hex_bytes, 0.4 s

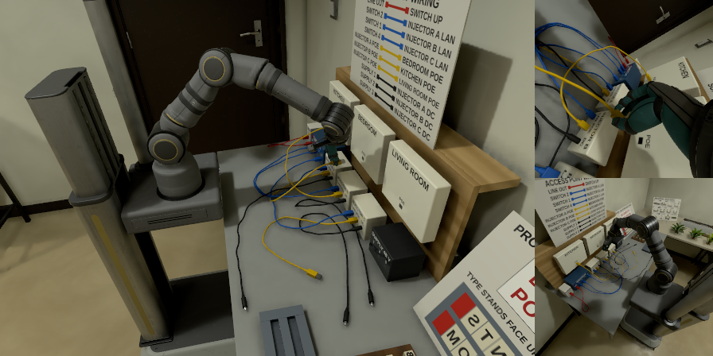R 164 541 836, 22 98 1, -8 0 100, 10, tips 13 29 104, 20 50 105, 5 51 104. Base. Camera 1455, -4 58 82, 100 7 0

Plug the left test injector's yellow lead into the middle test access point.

6A282C8707CE7F772FFFF800800800800800800800800800800800800
